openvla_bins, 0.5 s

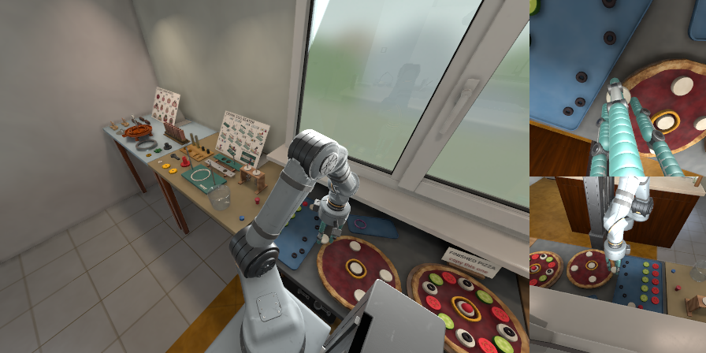R 245 250 790, 0 77 63, 83 -35 43, 42. Base. Camera 760, 0 -78 -63

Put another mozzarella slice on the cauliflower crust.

138 175 88 129 156 151 80 128 128 128
